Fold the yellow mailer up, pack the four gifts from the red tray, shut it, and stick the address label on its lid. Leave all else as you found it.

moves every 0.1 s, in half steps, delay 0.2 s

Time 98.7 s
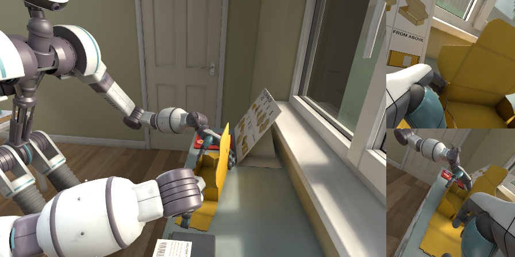C523 R501626382506598520529479594036t522519642i523597644m508554593e387596324 L522631459484557420402500520111t515508652i530377654m507377655e412623571

R494548508500504500500
R492548509
R498528506
R502518504
R502518507 Lt503469503m499515501
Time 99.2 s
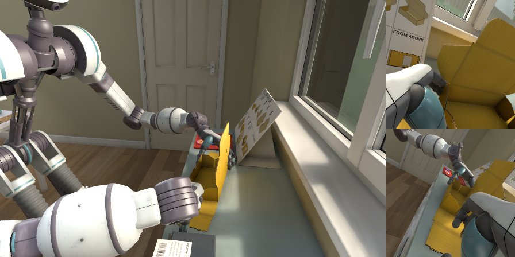C523 R500633384506598520530479593036t522519642i523597644m508554593e385598325 L522631459484557420402500520111t515508652i530377654m507377655e412623571

R503510513
R505510519t500499501
R507510526e508502506 L503502500
R508510525t501498501
R504510517
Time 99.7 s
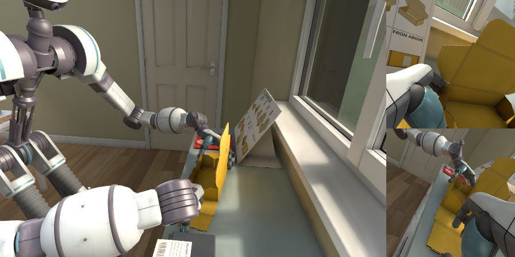C523 R501635386507598519530480593035t522520641i523597644m508554593e385600327 L522631459484558420402500520111t516508652i530377654m507377655e412623571

hold
hold
R501500506t501501501
R501488506
R501476508t502502500
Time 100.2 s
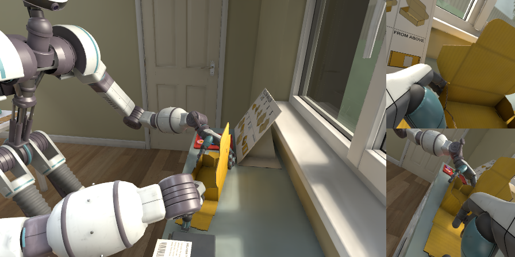C523 R502635388506598518530481593038t522517642i523597644m508554593e387599327 L522631460484558420402500520111t515508652i530377654m507377655e412622571

R503466513
R503462518t501505499
R507460524t500505498
R509460530t499506498
R509462533t499507497
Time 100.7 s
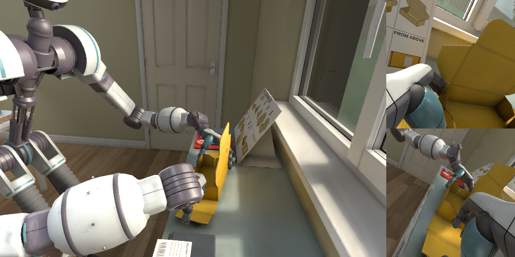C523 R502628390506598519530480593040t524515644i523597644m508554593e388598327 L523631460483558420402500520111t515508652i530377654m507377655e412622571

R501488508
R492520472
R485538449t499503499
R484538448t499501499
R491546470t500498501
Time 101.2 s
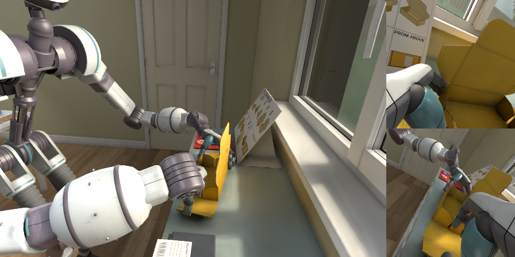C523 R502625391506598519530480593034t523522641i523597644m508554593e390596327 L523631460483557420402500520111t516509652i530377654m507377655e412622571

R500554500t500496501
R509538530
R514510543
R509490539
R508480535t500504500e516496503
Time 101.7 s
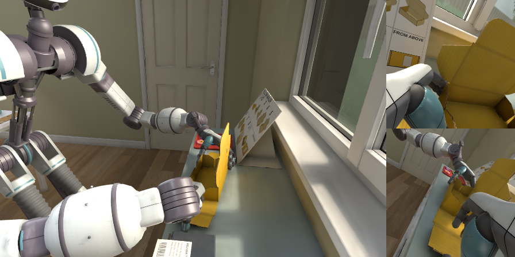C523 R502634388506598520530479593039t523516642i523597644m508554593e386600327 L523631460484558420402500520111t515508652i530377654m507377655e412623571

R509462536t500507499
R511446543t499509498 Lt508464503i500522503m500513499
R514438553t498511497
R517438555t499507498
R518438556 Lt503464503m499513500
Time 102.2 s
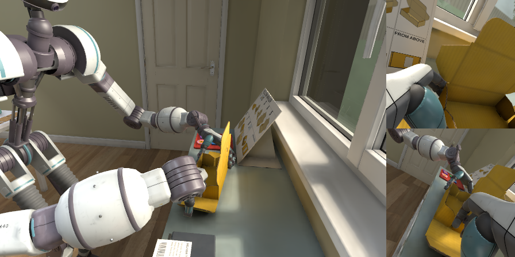C523 R504626396506598519530480593037t523518642i523597644m508554593e391598328 L522631460483557420402499520111t517509652i529377654m507377655e412622572

R519448565
R520462571 Lt501464503
R521474572t501500500
R517488561
R513494541t501499500
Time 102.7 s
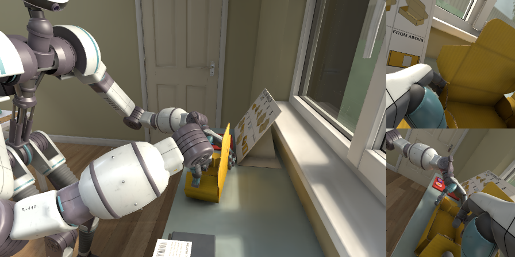C523 R508613412506598520530479593033t522522641i523597644m508554593e401596333 L522631459483557420402500520111t517508652i529377654m506377654e412623571

R502496501
R490496465 Lt501465503i501522503m500513500
R483494442t500499501e470488465
R481494438
R481494435
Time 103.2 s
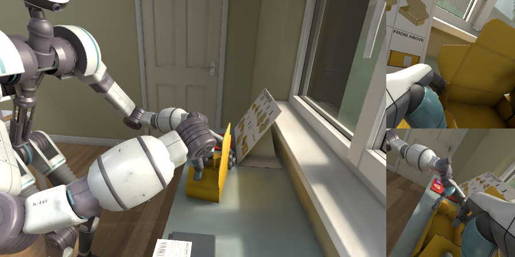C523 R509611414506598520530479593035t523520641i523597644m508554593e404596336 L523631459483557420402500520111t516509652i530378654m507377654e412623571

R479498428t500499500
R477498424 Lt500465503
R477496421t499498503i499502503
R477494424495500503500t499495508i499505508
R476490426489500504500t499495510i500502509
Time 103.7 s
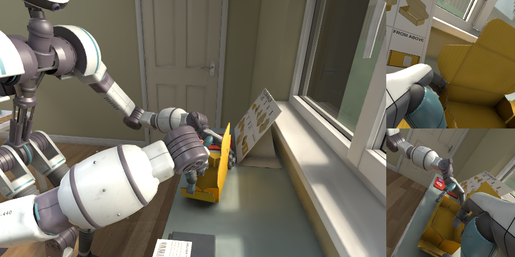C523 R504610397507598520530479593037t523518642i523597644m508554593e396593327 L522631459484557420402500520111t516509652i530378654m507377654e412623571

R476486428485500506500t501497507 L500500500501500498500
R475492430488500505500i500502503
R482516446502500501500t502501501
R490546465517500496500t501499501
R496566489526500493500t498498500e458540510
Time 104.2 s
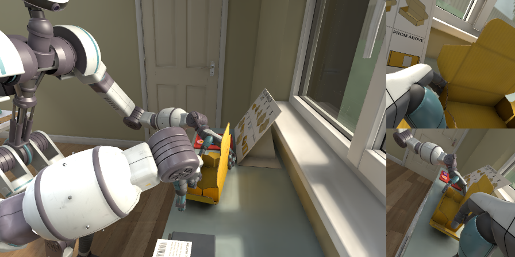C523 R498608378504599512531487594044t523513653i522603654m508554593e389587319 L522631459484557420402500520111t516509652i530378654m507377654e412623571

R503564505528500492500
R510542532521500494500
R515516554512500495500 Lt499465503
R520492571501500498500
R521484575494500501500
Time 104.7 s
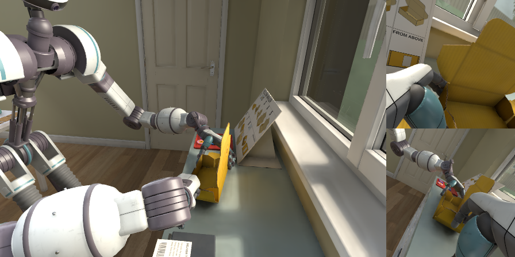C523 R498620380509594531529467590047t521512653i522604654m508554593e381596322 L522631459484557420402500520111t515509652i530378654m507377654e412623571

R523482576487500503500
R521488569483500504500i499500500
R513492544
hold
R499500502500502500500
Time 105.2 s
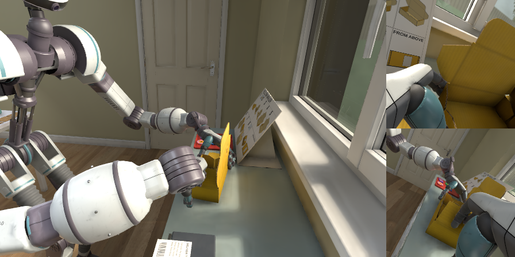C523 R504617397507597524530475592046t521512653i521603654m508554593e390597327 L522631459484557420402500520111t514509652i530378654m507377654e412623571

Ri500503500
hold
Ri500504500
R504502511496500502500
R510504529489500504500
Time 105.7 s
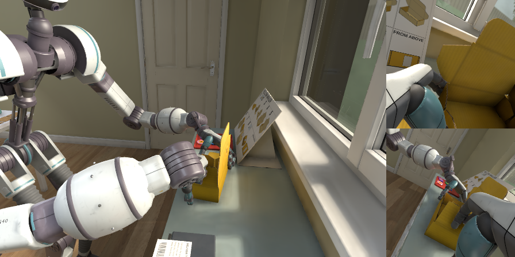C523 R504617398508597523531476592046t521512653i521602654m508554593e392596328 L522631459484557420402500520111t514509652i530378654m507377654e412623571

R513508544485498506500t500502497i500500496e538488513
R513518547486498504500t500504500i500501500m500500499e536492516
R511526543483500504500t501510500i501499500m500500497
R509530539478500508500t501518499i501494500m500499496
R509530536470500511500i501492499m500500496 Lt502465503i501521503
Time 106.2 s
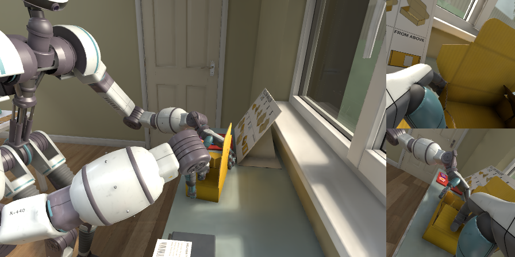C523 R506617405505599515531484594038t521514652i522592651m508554593e398594330 L522631460484557420402499520111t514509652i529378654m507377654e412623571

R511532537463500514500t502517497i502488498m500500496
R509530530467500512500i501492499m500500496
R506516515t501505499i501496500m500500496
R502506501t499495501i499504501m500500496
Rt499490501i499510502m500500496
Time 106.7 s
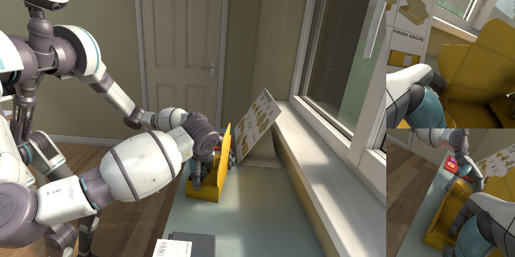C523 R508623413497600492531509595009t524537649i524580650m509554586e410591337 L522631459483557420402499520112t515509652i530377654m507377654e412623571

Rt499486502i499513502m500501498
Rt499486502i499512502m500500501
Rm500500504 Lt500479503i500513502m500508500
Rt500495500m500500504 Lt500496501i500502501m500501500
Rm500500503 Lt500501500i500499500m500499500
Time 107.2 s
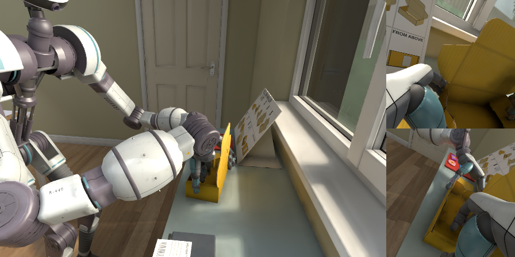C523 R508623413496600491531510594032t522522652i523595652m509555583e411590337 L522631459483557420402500520112t515509652i530377654m507377654e412623571

Rm500500502
Rt500501500i500499500 Li500501500m500499500
Rt500502500i500498500 Lt500499501i500500501m500499500
Rt500503500i500497500 Lt500501500i500501501m500496500
Rt500503500m500500499 Lt504500501i500500501m499495500
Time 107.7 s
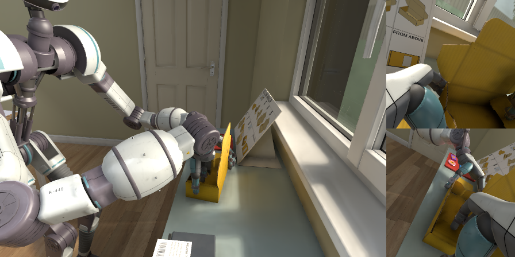C523 R508623413497600491531510594035t522519651i522596653m509554587e411590337 L522631459484558420402500520119t514514651i530374653m508375654e412623571

Rt500503499i500497499 Lt506498502i500501501
Rt500503499i500497499m500500498 Lt508496502i499500500m499499500
Rt500503499i500497499 Lt507496502i500498499m499500500
Rt500504500i500496500m500500498 Lt502493503i500502501m499502501
Rt501504500i501496500 Lt498490503i500502501m499503501
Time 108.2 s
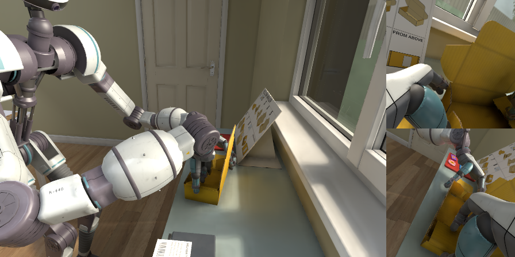C523 R508623412497600491531510594030t522523651i522593652m509554586e411590337 L522631459484558420402500520119t520517650i530370654m507370654e412623571

Rt501505500i501496500 Lt497493502m500502500
Rt501505499i501496499m500500499 Lt498494502i500505502m500501500
Rt500505499i500496499 Li500506502m500501500
Rt500505499i500496499m500500498 Lt500494502i501506502
Rt500505499i500496499 Lt500494502m500503500
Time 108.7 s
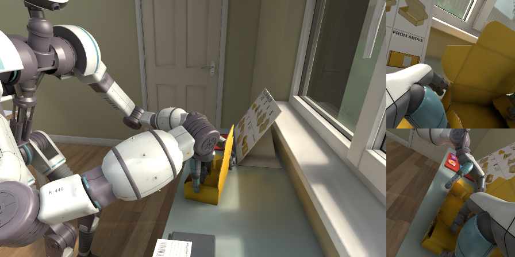C523 R508623412497599491531510594024t523527651i523589651m509554584e411590337 L522631459484558420402500520119t518513652i530370654m506373655e412623571

Rt500505499i501496499m500501498
Rt500505499i501496499 Lt500495501i500504501
Rt500506499i501495499 Lt501497501i500503501
R502508501494496501500m500500499 Li500502501m500499500
R503524503483488504500t500507499i500495499 Lt502498501
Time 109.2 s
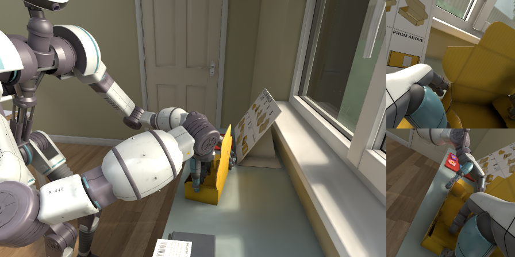C523 R508623412497600491531510594020t523530650i523585650m509555581e411590337 L523631459484558420402500520117t518511652i531372654m506376655e412623571

R503534503476486507500t500507499 Li500501500
R503532503475490508500t500508499i500497500 L498502496
R502522501481494505500t501509498i501498500m500500499 L498502490
R503516500490492502500t501509498i501497500 L496500489t502497501
R500516497497490500500t500510497 L496502486
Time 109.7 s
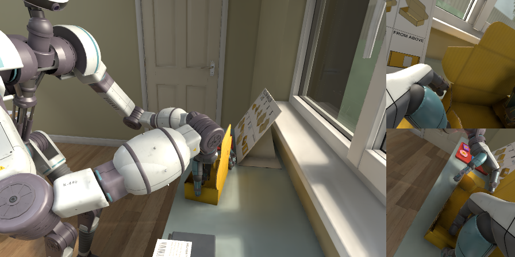C523 R508628412494597476523525594015t523532650i524580650m509555581e416588340 L522631459484558420402500519119t519513652i530372654m506375655e412623571

R500514497t500511497i500497499m500500499 L494502485
R498514496 L494502485
R500516497 L494502485t502497501
R498516499 L494502482
R497514497 L494502482t502496501
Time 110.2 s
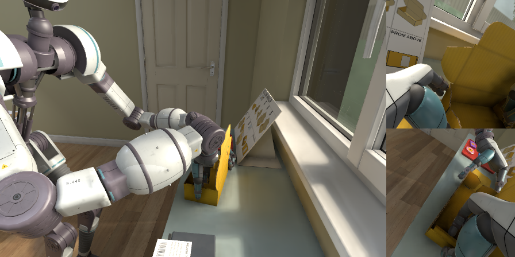C523 R508630410495596473519528594012t524533649i524577649m509555579e417587341 L522631458485558420402501519119t518513652i529373654m506375655e412623570

R497512497i500500501
R498514499
R498516499 Lt502497501
R498514499i500498499 L498502493
Lt503498501i501500500
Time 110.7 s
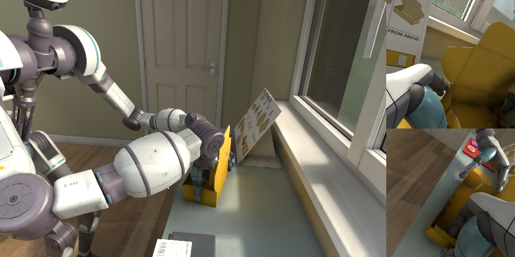C523 R508632409495596473519528594014t524532650i524578650m509555579e416588340 L521631456485558420402501519118t518512652i529372654m506375655e412624569

L498502493
hold
R499512502
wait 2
Lt501499501
Lt501500500i500499500
Lt501500500
Lt500499500i500499500m500499500
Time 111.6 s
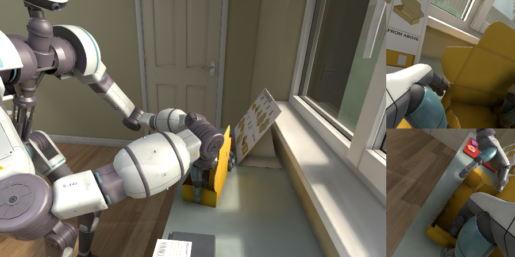C523 R508633409495596473519527594013t524533650i524578649m509555579e416588340 L521631456485558420402501519119t518514652i529372654m506375655e412624569

Lt501499500i501501500m500498500
L501502496500500500500t501499501i501501501m500497500
Rt499511497 Lt502502500i501495498m500495499
Lt504505497i502491495m500492496
Lt505509494i502488492m500489494
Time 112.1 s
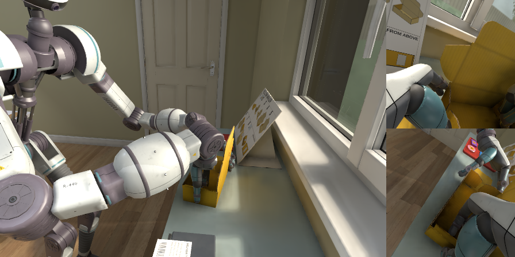C523 R508633409495596473519527594013t524533650i524578649m509555579e416588340 L521631456484558420402500520119t517517650i528369653m506373655e412624569

Lt503513491i501490492m500488493
Lt501513490m500490494
Lt501510493i500498499
L500502500t501500500i500501501
Lt503496502
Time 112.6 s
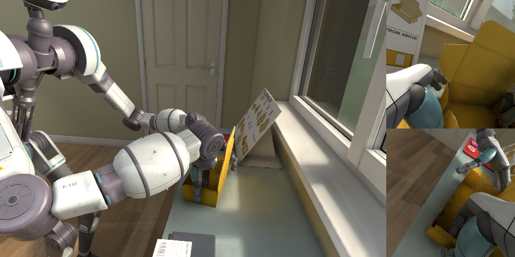C523 R508633409495596473519527594013t524533649i524578649m509555579e416588340 L521631455484557420402500520119t521530642i530355644m506358647e412624568

Lt501494503
Lt499496501
Lt499498501
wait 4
L503502500
hold
hold
hold
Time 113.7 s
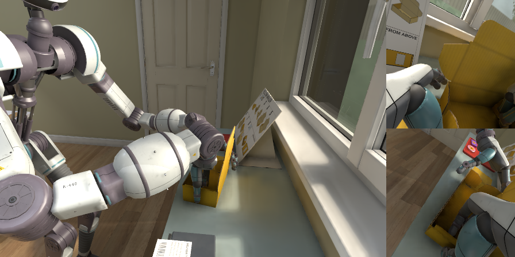C523 R508633409495596473519527594013t524533649i524578649m509555579e416588340 L521631455484558420402500520119t522527644i530356645m506356646e412624569

L499502489500502500500t500499501
L499502476500506500500t500497501i500502501m500501500
Ri500498500 L495502468500508500500t500500501i500501501m500501501
L495502468500506500500t500498501i500502501
L494502472t500490504i500507503m500504501
L497500479500502500500t500479507i500514505m500508502
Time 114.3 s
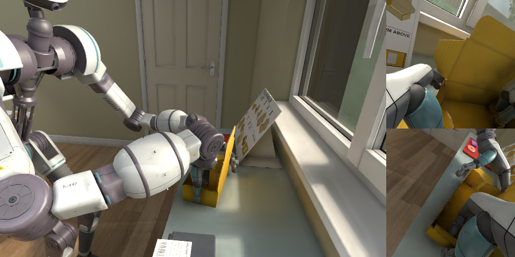C523 R508633409495596473519527594013t524533650i524578649m509555579e416588340 L520632451481557420403500523119t521526645i529357645m506356646e414624567

Ri500499500 Lt501483505i500512504m500506501
Rt499512497 Lt502491503i501507503
Rt499513497 Li501505502
Lt502498501i501505503m500500501
Lt502495501i500508503m500502501
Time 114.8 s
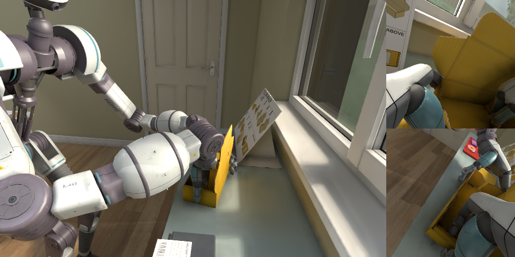C523 R508633409495596473519527594014t524531650i524578649m509555579e415588340 L520631448480557420403500524119t520512649i529365648m506363648e415625565

Lt502493502i500510504m500504502
Lt502493502i500511504m500505502
Ri500500501 Lt502493502i500511504
Lt502491503i500511504m500503502
Lt502489502i500512504m500503501
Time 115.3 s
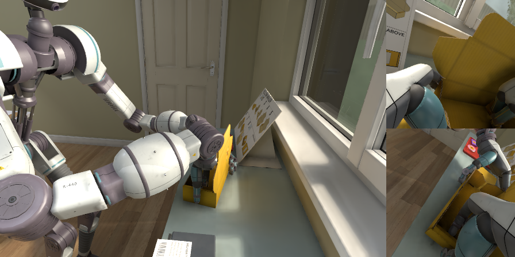C523 R508633409495596473519527594014t524531650i524578649m509555579e415588340 L520631448481557420403501523119t520509650i529367650m506367650e414625564

Lt502488502i500514504m500503501
Lt503486503i500515505m500503501
Li500516505
Lt503485503
L496506492t503484503i500518505m500501500
hold
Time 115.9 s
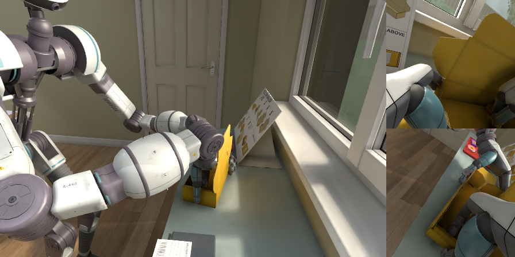C523 R508633409495596473519527594015t524531650i524578649m509555579e415588340 L520631448482557420403501523119t520509651i528367650m506372652e414625564

L495504493
L497504495
Lt503483503i500516505m500502501
hold
hold
Lt502484503i500518505
hold
L497504495
hold
Rt498513497 L498504496t503484503i501516504
hold
L498502496
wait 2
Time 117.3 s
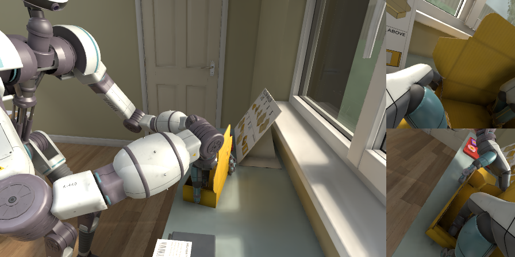C523 R508633409495596473519527594014t524532650i524578649m509555579e415588340 L520631449482557420403501523118t521509651i529368650m506373653e414625565

L498502499
hold
hold
L498502499
hold
L500502500t502485503m499503501
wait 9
Lt501486502i499514504
hold
hold
R497504495506508499500t500507499 L498502499
R493498486511516499500t500499500 L498502496
R491490477515516497500t501499500i500500501
R487486471517514496500 Li500514504m500504501
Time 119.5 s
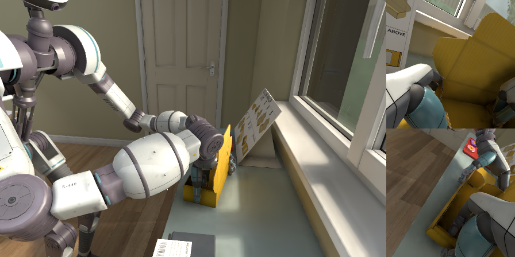C523 R507632409495597474521526594014t523532650i524579650m509555579e415589340 L520632449482557420403501523117t521508651i529368650m505373653e414625565

R486482470518512494500
R484484472519510495500 Lt498488502
R486488476518510494500t499500500i501492499
R489492478515510494500i502489498 Lt496487501
R493508484i502485497 L504500508
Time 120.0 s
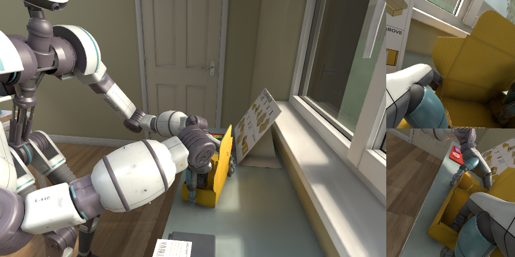C523 R505629404497599490533511594019t524532650i523587652m509555579e405592333 L520632448480557420403500524118t525507652i530366649m506372654e415625564

R496522489i502483496
R498530496i502480495e496502499
R500526500496500502500i503478495 Lt495488500
R501522498492500504500i503478495
R501520498491502505500i503478494m500500501
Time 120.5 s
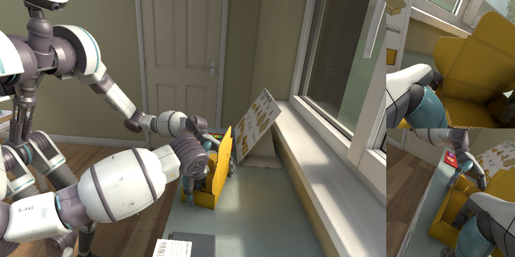C523 R504630403499600497537503593019t523532650i522588653m509555578e399594331 L519632447480558421403500524118t523506653i530364649m506371653e415625564

R499518494i503480494
R498518490495500503500i503481494
Ri503482495
hold
hold
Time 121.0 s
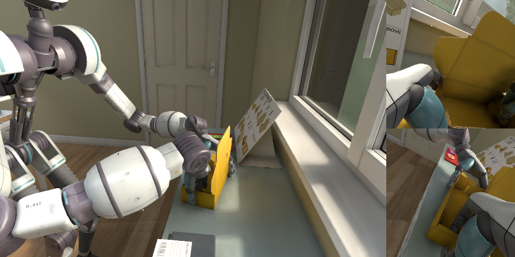C523 R505631405498600494537507593015t523532650i524580651m509555579e402593332 L519632447481558421403501524117t522505653i531364649m506371653e414625564

R496510489t500497501i502484498
R496504492t499491502i501493502m500499503
R494498485499500502500t499484503i500506504m500499507 Lt498489501m500507501
R494494479500500500500t499482502i500515503m500499505
R492490478503500500500t499485502i500520502m500500509
R494488482506500499500t499491501i499518500m500500507
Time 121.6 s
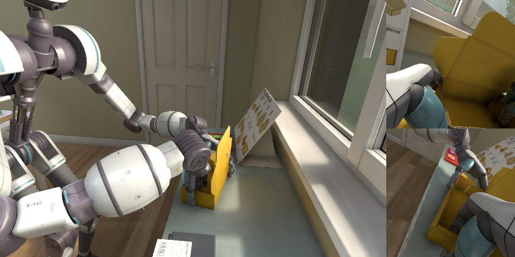C523 R504630404498600494537507593024t522524652i523582655m509554582e402593332 L519632447481558421403501524117t522505653i531364649m506371653e414625564

R496490489504500498500t500495500i499515499
Rt500497500i499511498m500500503
Ri499507498
hold
Ri499501499
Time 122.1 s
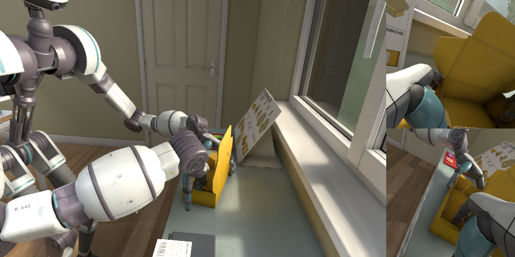C523 R503627401499600497537503593054t522508653i522611655m509554592e399592329 L520632448481558421403500524118t521506653i530364649m506371653e415625565

Ri499499500 Lt500489501i499518506
R498502499i499498500
R496512499500502500500i500497501
R494522498500504500500i500496501
R496528502499502502500i500496501
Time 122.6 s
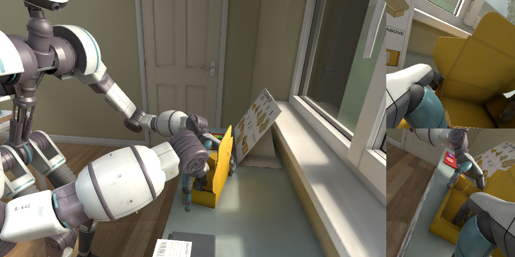C523 R503627401499600497537504593057t521506653i521614654m509554593e399592329 L520632448481557421403500524119t521506653i530363649m506371653e415625565

R499532504496500505500i500496500
R501534508493500505500
R501534508489500507500
Rm499502507
R497532503m499503508
